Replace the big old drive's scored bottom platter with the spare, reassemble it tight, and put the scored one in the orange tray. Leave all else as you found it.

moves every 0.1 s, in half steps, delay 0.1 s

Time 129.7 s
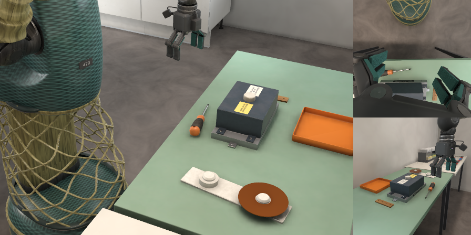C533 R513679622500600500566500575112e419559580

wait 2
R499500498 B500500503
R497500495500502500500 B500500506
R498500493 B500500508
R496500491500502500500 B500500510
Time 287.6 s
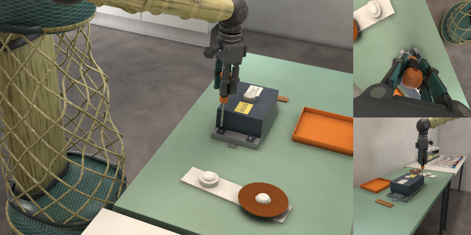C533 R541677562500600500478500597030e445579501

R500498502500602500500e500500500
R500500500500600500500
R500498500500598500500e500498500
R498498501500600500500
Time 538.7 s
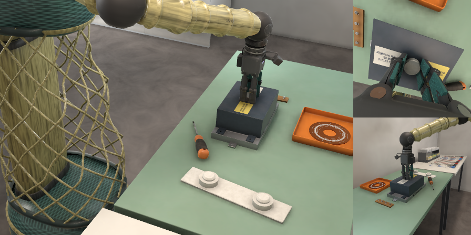C533 R564697586501600500461500408036e471599520

hold
hold
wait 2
R500498502500500500524
R500500502
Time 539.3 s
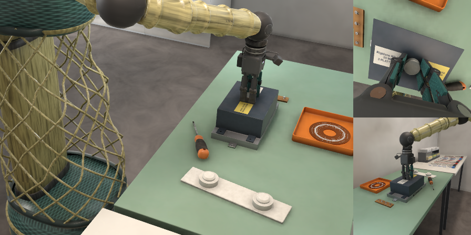C533 R564697586500600500461500408036e471599520

hold
hold
hold
R500486500
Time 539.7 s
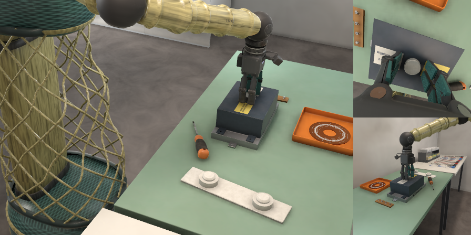C533 R564697586500600500461500408060e471599520

R500464502500502500488
R513450514500526500500
R533450533500560502485e528480528
R551466550500584502500e544494546
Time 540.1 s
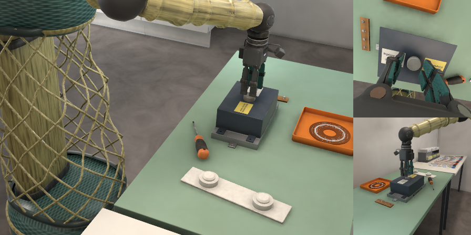C533 R566689588501600500448500415045e472595521

R560488556501596502493e552506556
R561508559500602500500e557516566
R563516559500602500493e555518570
R565528562500602500500e555524578
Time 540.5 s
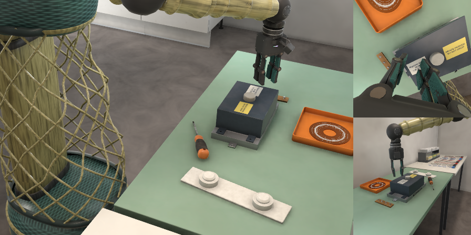C533 R579687600499600500404499472030e483596533

R565540562500604500497e552530581
R565554562498606500500e552540589
R565566562499604498500e548548595
R561572559499598498500e539552597
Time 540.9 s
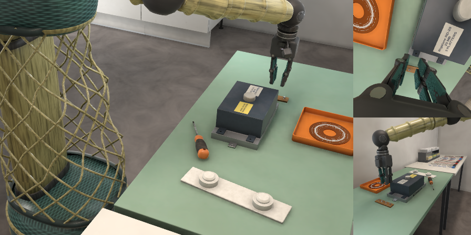C533 R594697613498600500412498548024e495603551

R557574554499592498500e533556597
R544564544499576498500e526548585
R531548531499554498500e513534561
R517526515499530498500
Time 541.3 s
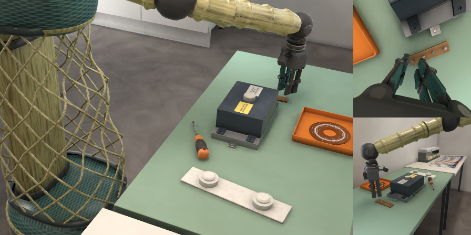C533 R605711624499600500457499590024e502614572

R505510503
hold
R499502498500500498500
hold
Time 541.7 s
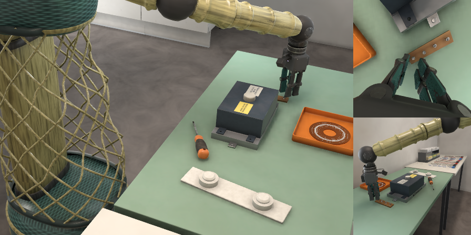C533 R606713625500600500465500594024e504617577

R500500500500500500496
R501504502
R502514500500498500495
R500518498
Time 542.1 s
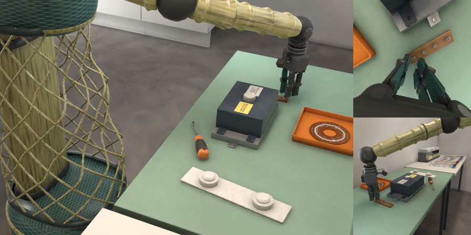C533 R607714625500600500465500594019e503617577

R500518498
R500510500
R500504502
hold
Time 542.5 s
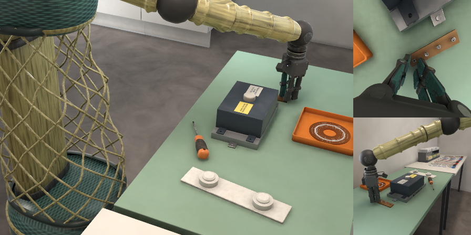C533 R607718625500600500465500594019e503619578

R500498500500500500481
hold
hold
hold
hold
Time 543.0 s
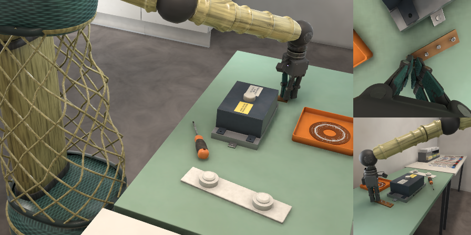C533 R607717625500600500465500594008e503619578

R500496500
R500494500
hold
hold
R500498500
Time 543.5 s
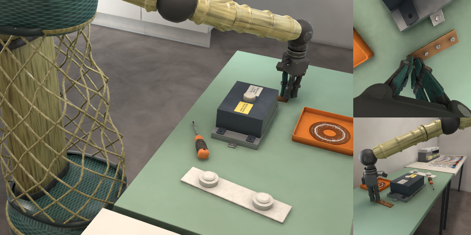C533 R607717625500600500465500594008e503618578

R500486500
R498474501500498500500
R484464500500488500500e494478467
R466460497500476500500e485474445
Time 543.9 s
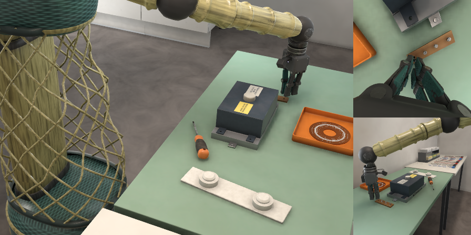C533 R606713625500600500463500593008e504616577

R439464495500458500500e476468424
R415476493500446500500e469468412
R401492493500442502500e466476415
R396504494501442502500e466484423
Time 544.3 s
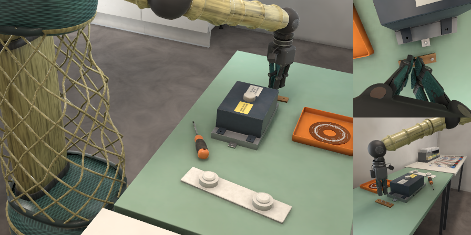C533 R592707624502600500435501576008e499610561

R401514493501446502500e464490431
R413516492500456502500e470494447
R435512496500466502500e478498464
R457506499501478502500
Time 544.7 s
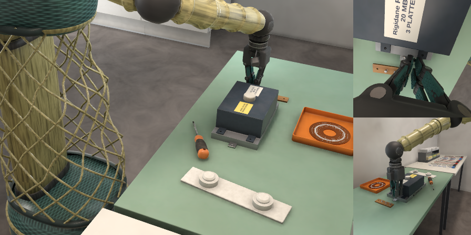C533 R572709622501600500412501547008e491606546

R477504500500488502500
R492502500500496502500
hold
hold
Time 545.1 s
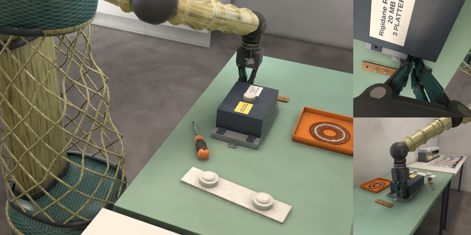C533 R567710622500600500408500540008e489606543

R500502500
R500506500
R502510500
R502510500
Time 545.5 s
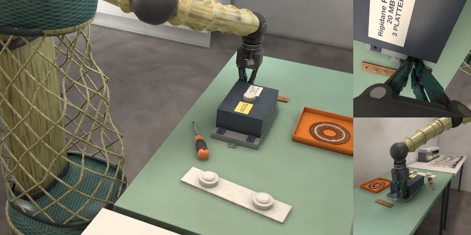C533 R567711622500600500409500540008e489606543

R500508500
R500508500
R500508502
hold
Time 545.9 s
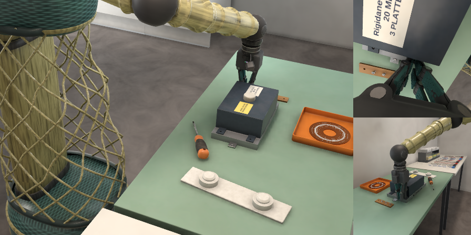C533 R567713622500600500409500540008e490607544

hold
R500500500
hold
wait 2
R500500500500500500514
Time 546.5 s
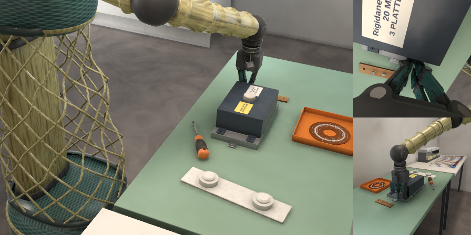C533 R567713622500600500409500540008e490607544

hold
hold
hold
R500492500
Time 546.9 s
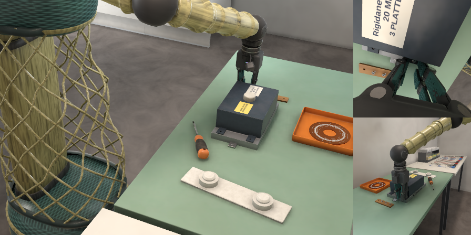C533 R568713622500600500409500541022e490607544

R500476500
R510460502500512502500
R533454506499538504500e515484520
R561466511499560506503e528500544
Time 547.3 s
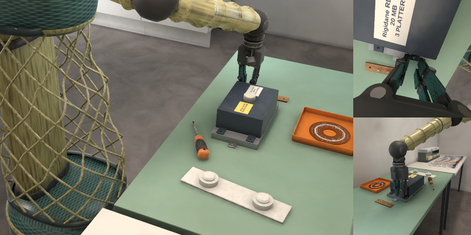C533 R569707622499600500412499547022e490604544

R588496518499568504500e537518567
R602524520498566500500e540534585
R597542516499558498500e534544585
R579544514499546496500e528540577
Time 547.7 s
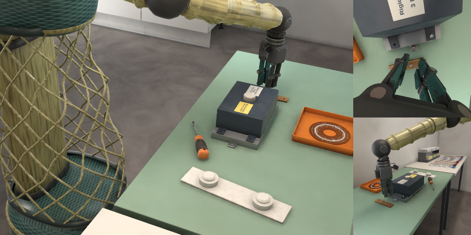C533 R589707626497600500445498583025e497608557

R555536510499534496500e516530558
R536520505497522495500e509518537
R516510502499510496500
hold
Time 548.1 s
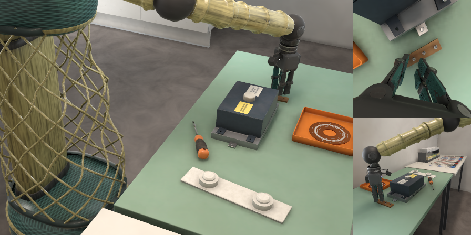C533 R600714627499600500465500594025e502615571

hold
hold
R501514502498500500494
R501524502
